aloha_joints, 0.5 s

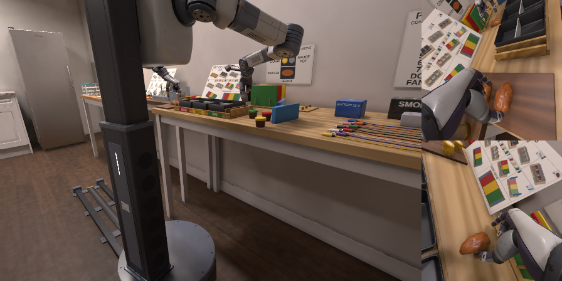R joints 67 35 -86 91 49 -47 35, 610 -79 924, 3 2 -100, 85 53 4, 45, tips 15 6 124, 15 88 126, 6 43 74, -10 40 66, -21 39 60. L joints 54 69 -67 81 113 -57 -65, 530 398 934, 0 1 -100, -47 88 1, 45, tips 15 -6 125, 15 -88 125, 6 -44 74, -10 -40 66, -21 -40 59. Torso joints 784. Base. Camera -541 -670 1069, 77 56 -30, 58 -82 -4
[0.936, 1.202, -1.177, 1.413, 1.976, -0.991, -1.139, 0.47, 0.015, -0.006, 0.125, 0.015, -0.088, 0.125, 0.006, -0.044, 0.074, -0.010, -0.040, 0.066, -0.021, -0.040, 0.059, 1.165, 0.615, -1.501, 1.594, 0.864, -0.813, 0.604, 0.47, 0.015, 0.006, 0.124, 0.015, 0.088, 0.126, 0.006, 0.043, 0.074, -0.010, 0.040, 0.066, -0.021, 0.039, 0.060, 0.784, 0.000, 0.000, 0.000]

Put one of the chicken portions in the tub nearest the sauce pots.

[0.936, 1.203, -1.177, 1.414, 1.976, -0.991, -1.139, 0.47, 0.015, -0.005, 0.125, 0.015, -0.089, 0.125, 0.006, -0.044, 0.073, -0.010, -0.040, 0.066, -0.021, -0.040, 0.059, 1.107, 0.589, -1.516, 1.521, 0.841, -0.748, 0.568, 0.47, 0.015, 0.005, 0.124, 0.015, 0.088, 0.126, 0.006, 0.043, 0.074, -0.010, 0.040, 0.065, -0.021, 0.039, 0.059, 0.784, 0.000, 0.000, 0.000]
